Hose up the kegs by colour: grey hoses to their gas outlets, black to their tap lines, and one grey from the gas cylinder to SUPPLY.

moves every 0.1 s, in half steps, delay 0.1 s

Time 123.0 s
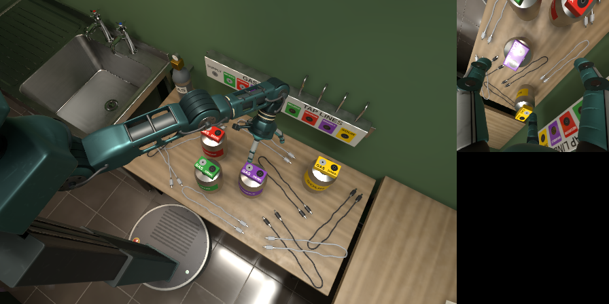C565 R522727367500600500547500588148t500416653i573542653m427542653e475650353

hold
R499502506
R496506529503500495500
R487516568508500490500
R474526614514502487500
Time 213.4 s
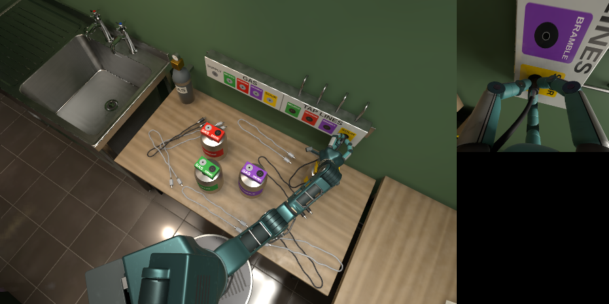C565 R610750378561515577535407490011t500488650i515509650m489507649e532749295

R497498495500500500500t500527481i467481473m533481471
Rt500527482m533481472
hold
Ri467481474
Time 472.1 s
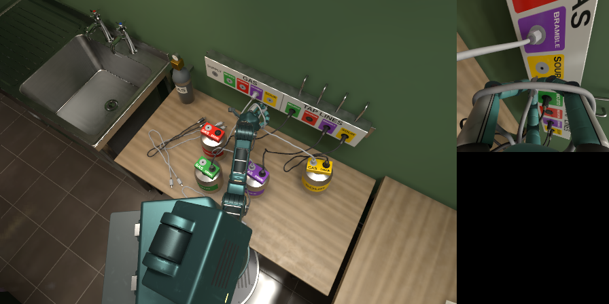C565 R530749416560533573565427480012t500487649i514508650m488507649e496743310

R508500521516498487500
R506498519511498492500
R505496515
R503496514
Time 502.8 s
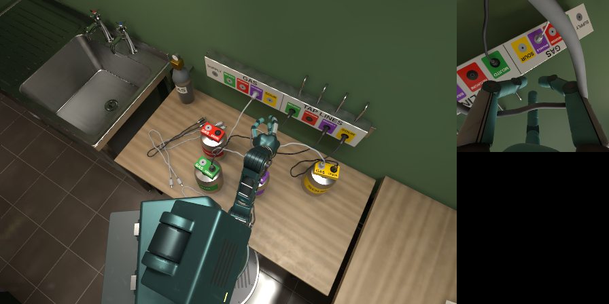C565 R530725387513522597454415526023t500480652i517510652m483510653e501749298

hold
hold
hold
hold
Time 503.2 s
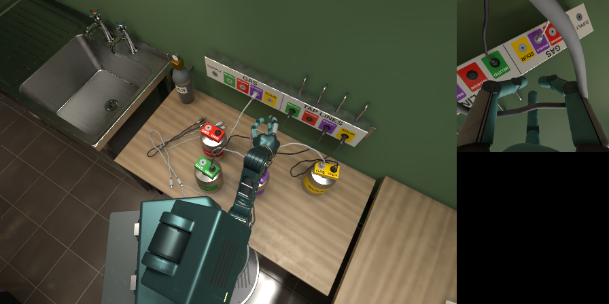C565 R530725387513522597454415526023t500480652i517510652m483510653e501749298

hold
R509482492504502497500t500501500i498499500m502499500
R521462483507504496500t500504500i496498500m504497500
R535456472509506496500i496498500
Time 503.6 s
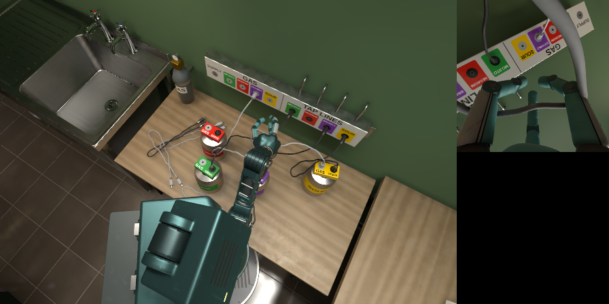C565 R531722386514521597454415525021t500480652i516509652m484509653e501749298

R546462464509506496500t500504500i496497500m505497500
R554478454t500504500i496498500m505497500
R557490449504500499500t500504500i496498500
R556502444502498502500t500504501
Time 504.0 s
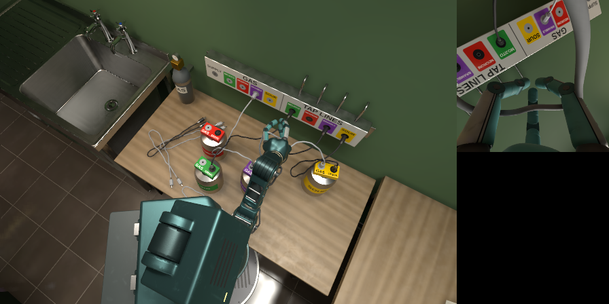C565 R542716377517515597453415521008t500487652i511506652m490506653e507749295

R553506442500498502500t500508496i489494494m511493493
R549510439498498502500t500523486i471483477m530483476
R546514437498498500500t500528479i465480467m535480466
R544518438498498500500t500522485i471484475m530483474
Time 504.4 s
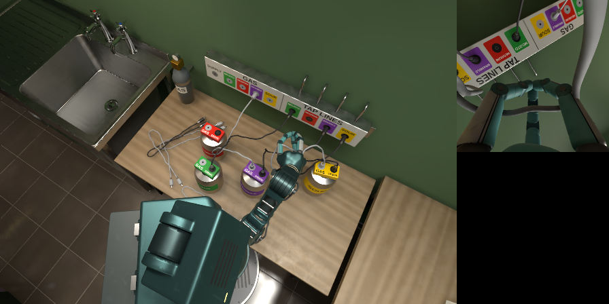C565 R552717366515515598454414521000t500493650i506503650m495503650e511750290

R542522438498500502500t500518489i475486480m526485479
R538528439495502503500t500516490i477487482m524486481
R537534439493506504500t500515491i479488484m522487483
R533538442493508504500t500513492i481489486m521488485
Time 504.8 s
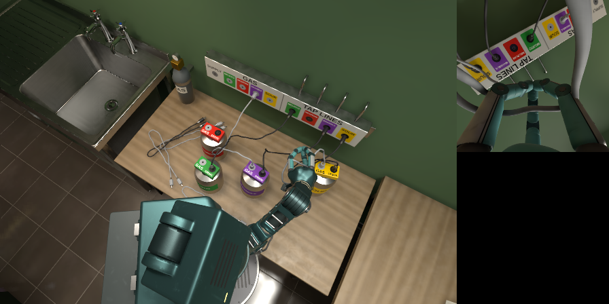C565 R560722353515518597455414523000t500493650i506503650m495503650e513751282

R532544446491508504500t500512493i482490487m519489486
R528548449489508506500t500511494i483490489m518490488
R526550450489510506500t500510494i484491489m517490488
R524554450487512507500t500509495i485492490m516491490
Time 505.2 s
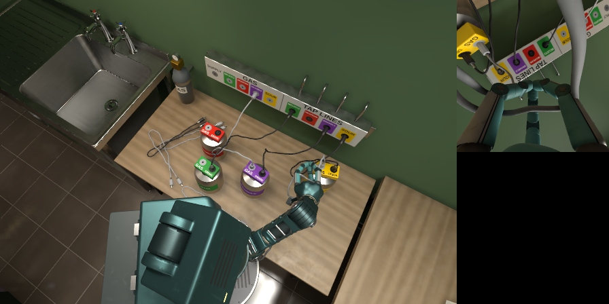C565 R567732342520525595459414531000t500493650i506503651m495503651e511753275

R521556453487512507500t500508496i487492492m514492491
R517558454486510509500t500507496i488493492m513492492
R513558452486510509500t500507496i489494493m512493492
R511556453487510509500t500505497i491495494m510494494
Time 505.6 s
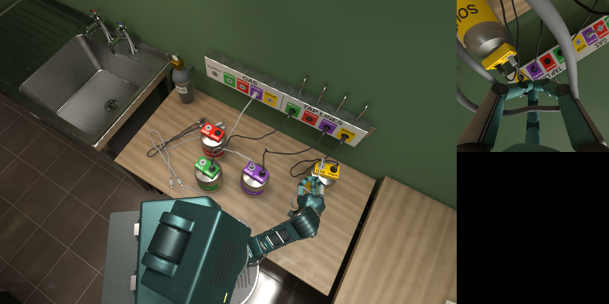C565 R571744332525535590467415542000t500492651i506504651m494503651e507754271

R509552455487510507500t500504498i492495495m509495495
R506544462489508506500i493496496
R504534469491506506500t500504498m508495495
R502524479493504506500
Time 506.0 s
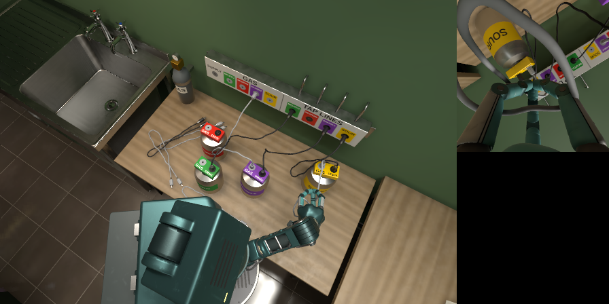C565 R573755322529544585474418551000t500492651i506504651m494503651e502756268

R500514488t500503498i494496496m507496496
R499506496498502500500t500503499i494497497
hold
hold
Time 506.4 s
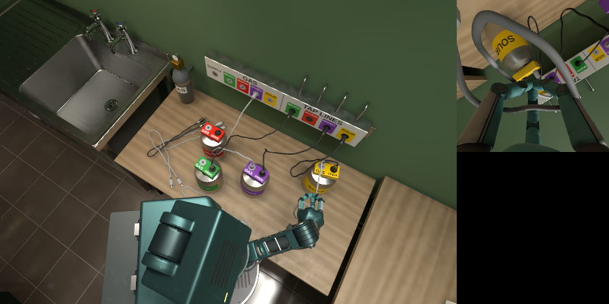C565 R573757321529546584476418553000t500491651i507504651m494503651e501756268

hold
Rt500502499i496498498m505497498
Rt500501500i497498499m504498499
Ri498499499m503498499
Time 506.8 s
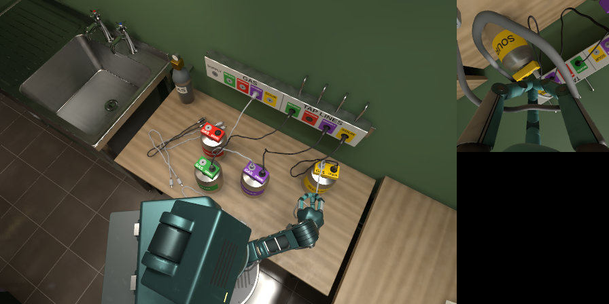C565 R573757321529546584476418553000t500491651i507504652m494504652e501756268

Rt500501500
Ri498499499
Rm502499499
Rt500500499
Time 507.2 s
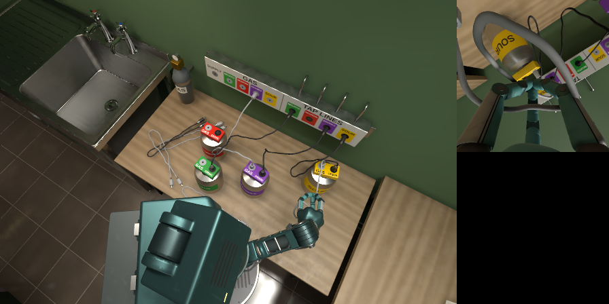C565 R573757321529546584476418553000t500491652i507504652m494504652e501756268

hold
Ri498499500
Rt500501500
hold
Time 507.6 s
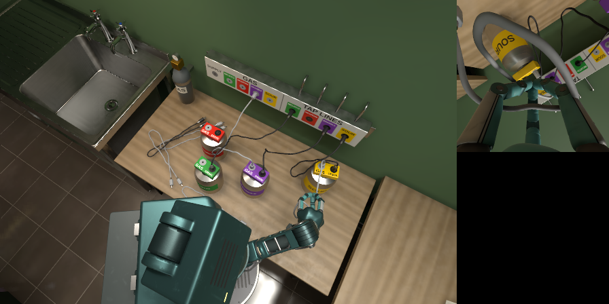C565 R573757321529546584476418553001t500490652i508504652m494504653e501756268

hold
Ri499499499
hold
R500502498
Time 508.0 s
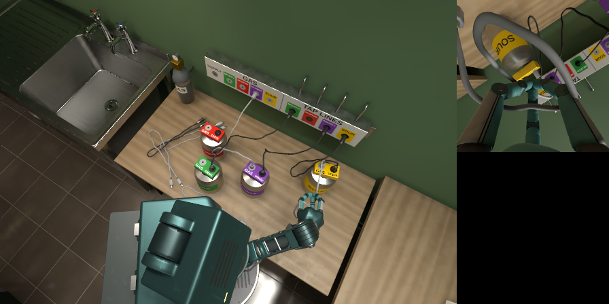C565 R573757321529546584476418553001t500490652i508504653m493504653e501756268

R500514488498500500500
R499530474494502501500
R497540464492504502500
R494544460490504502500
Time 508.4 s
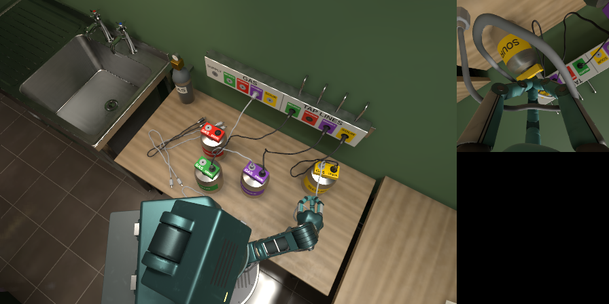C565 R573761317530548583477420555001t500490652i508504653m493504653e499756267

R492546463490502502500
R492548463488502502500
R493550465487504505500
R492550469485504505500
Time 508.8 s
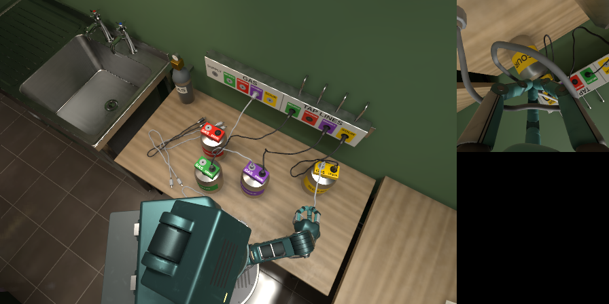C565 R571770310530554578479424561001t500490652i508504653m493504653e493756265

R492552473481502508500
R493554477477502509500
R497556484473502510500
R500558490471500510500
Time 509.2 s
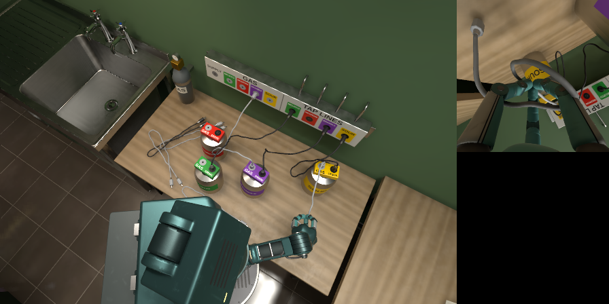C565 R570782304529566570484432571001t500490652i508504653m493504653e491757265

R504556499468498513500
R506554507466498513500t500499501i501501500m497502500
R507546515466496511500i502501500
R504528511477496507500
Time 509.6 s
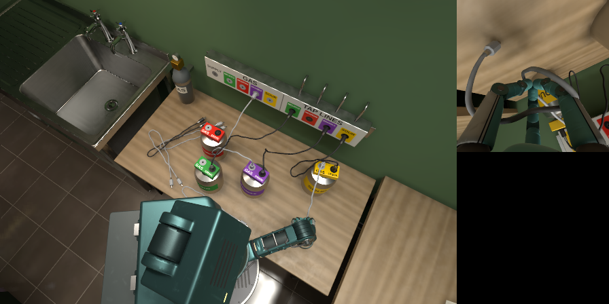C565 R570794304522582553488448585002t500490652i508505652m492505653e495756267

R501510506m498501500
hold
R500500498500500500500
hold
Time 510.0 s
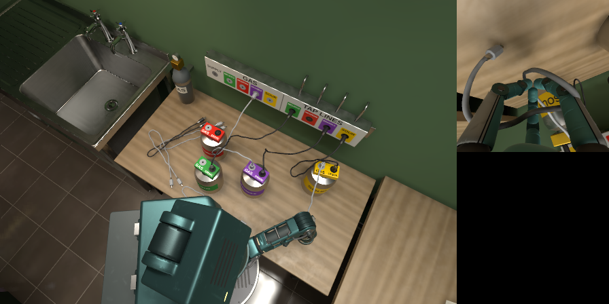C565 R571796305519586547488454588005t500490653i509505653m490506652e499756269

hold
R500500500492496500500t500496500i503502500m497502500
R500498500484492499500t500489500i509505500m492505500
R500498502479488498500t500482499i515509499m486508499
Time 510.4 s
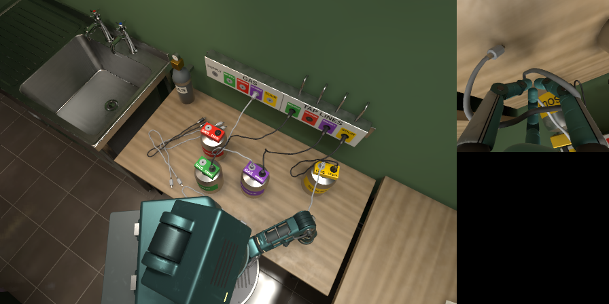C565 R571796305519588543485459590011t500487652i512507652m488507652e500756270

R498498502478488501500t500475499i520512498m479512499
R498498502478486501500t500476499i519511498m480512499
R500500502480486502500t500479501i515509499m483510501
R501500504482484504500t500486503i505503500m492505502
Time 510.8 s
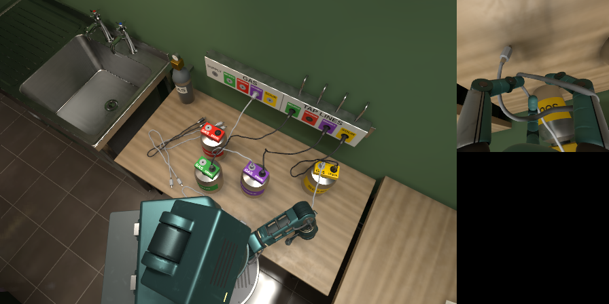C565 R571796305516593532477472593043t500474647i529517650m474515649e502755272

R501500506483482506500t500507501i480488493m517490495
R502502508483482506500t500523492i460477477m537479479
R500502508485482507500t500536480i453473461m546473461
R500502510486482509500t500486507i516509509m484509509
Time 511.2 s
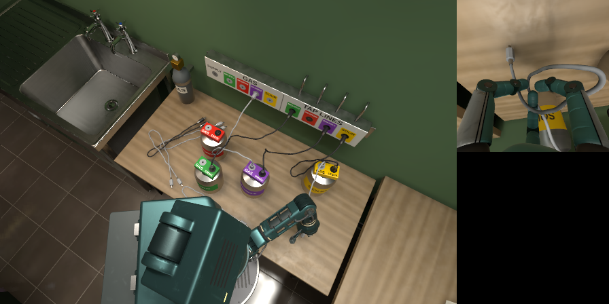C565 R571796306509597522466482592000t500489642i505503640m494503640e505754275

R502500510487480509500
R502500510487480509500
R502500508487482509500
R500498508487482509500t500499500i504502501
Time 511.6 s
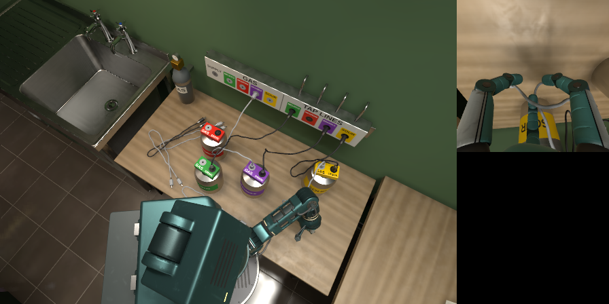C565 R571796307500599514455488588042t500470652i525514652m475515652e509753279

R500498508488480511500
R500498508488480511500t500499500
R502496508488482511500
R501496506490482510500
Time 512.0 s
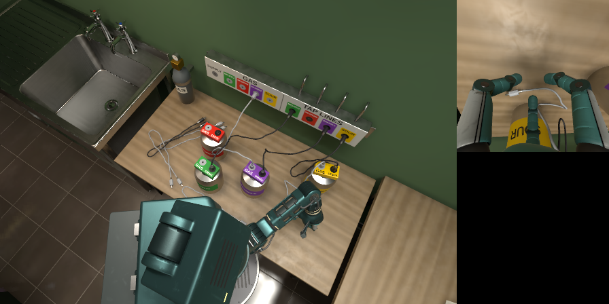C565 R570796309492600504444492582045t500469652i527515652m473516653e513751282

R501496506489484508500
R501498504493490506500
R500498502
hold
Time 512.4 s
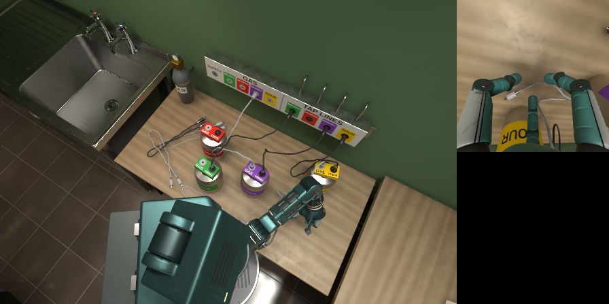C565 R570795310487599497437494577046t500469653i527515652m473516653e515749285

hold
hold
hold
hold
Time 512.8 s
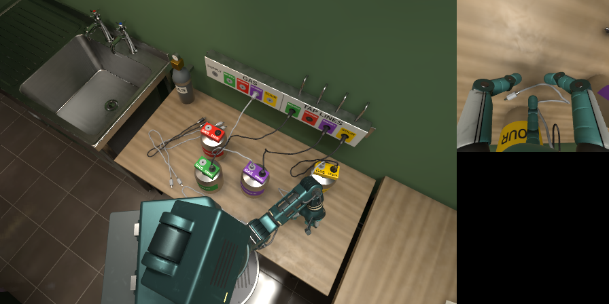C565 R570795310486599497437494577046t500469653i527515652m473516653e516749285

hold
hold
hold
hold
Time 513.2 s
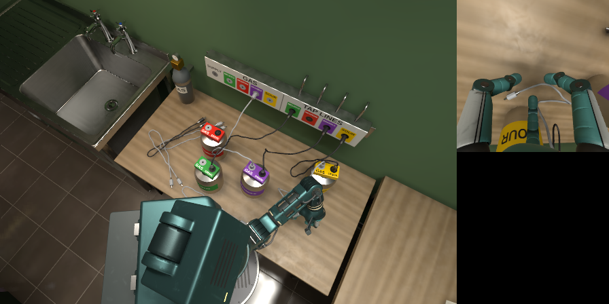C565 R570795310487599497437494577046t500469653i527515652m473516653e516749285

hold
hold
R503504505501488494500t500503500i498499500m503498500
R509508513500474488500t500505500i493496500m505497500
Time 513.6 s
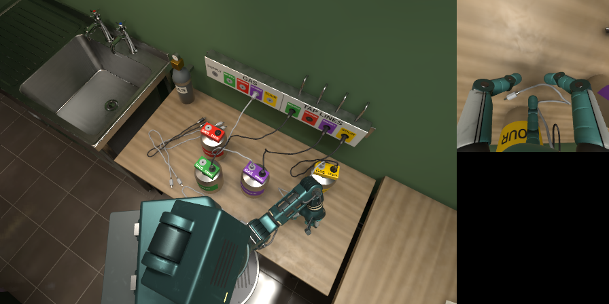C565 R570795310487599497436494577046t500469653i527515652m473515653e515749285

R514514520500458480500t500505500i492495500
R517518525499446476500t500505500i496498500m505497500
R520522529498438472500t500505500i497498500m505497500
R523524530500436469500t500506498i493496497m507496497
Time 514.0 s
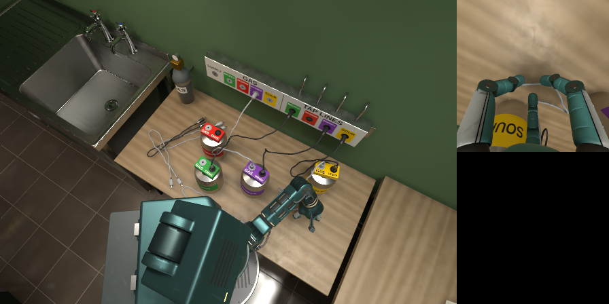C565 R574799314502600495415505553032t500475653i520512652m479512653e510752283

R523524530499436467500t500517492i478487488m522488488
R523524530497436468500t500504499i496498499m505497498
R520522529497442468500t500508497i491495495m511494495
R518520527498448472500t500491505i511507506m489506506
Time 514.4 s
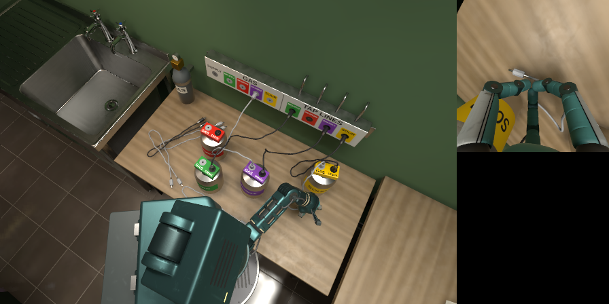C565 R579803320526597499404526510006t500486649i508505648m492505647e501755277

R515516521498458478500
R513512514499470484500t500492503
R508508509500482490500
R503504504501490494500
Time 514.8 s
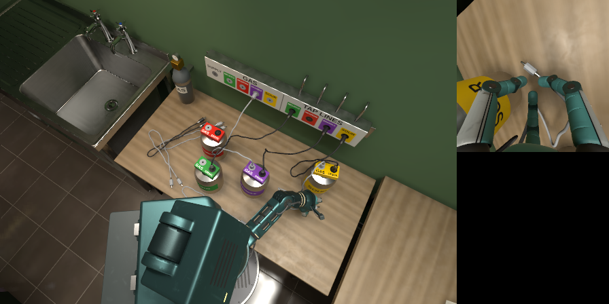C565 R583806325539592507410539484025t500479652i518510652m482510652e497756272

hold
R500500500
hold
hold
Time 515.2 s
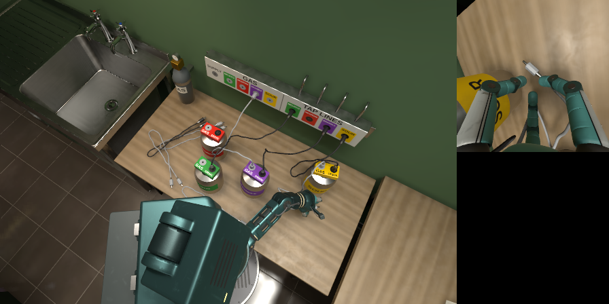C565 R583806325540591508410541482026t500478652i518510652m482510652e496756272

hold
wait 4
R510514498
R519526494
R523530491
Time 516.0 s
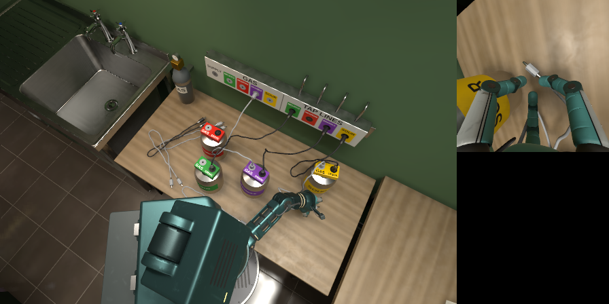C565 R585809325540591508410541482026t500478652i518510652m482510652e497756273

R521528492
R513528495
R506530499
R500528500
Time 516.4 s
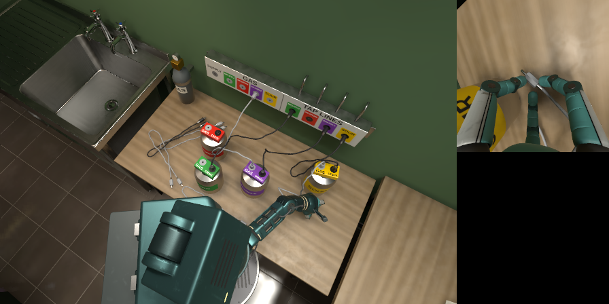C565 R587814323540591508410540482026t500478652i518510652m482510652e499755274

R500524500
R502516500
R506514499
R512512498
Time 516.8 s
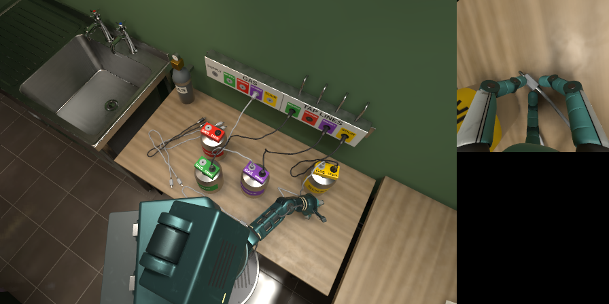C565 R588817324541591508411542482026t500479652i518510652m482510652e500755275

R514510497t500500501
R510512498498500502500t500499502
R502512498500500498500t500498501i498499500m502499500
R499510496502500489500i496498500m504498500
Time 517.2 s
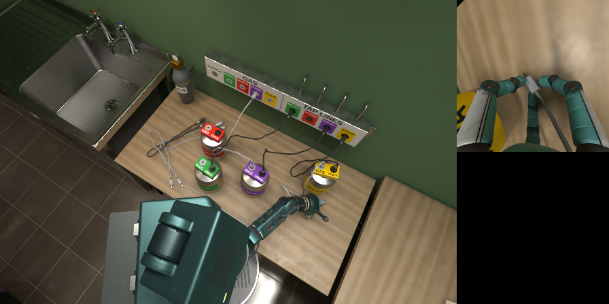C565 R590817324541591509411542482026t500477653i518510652m482510652e502755276

R499510496502502481500
R499510496503502475500i497498501m503498501
R497510496504500471500t500504499i498499499m502499499
R497512496506500468500t500508497i493496496m507496496
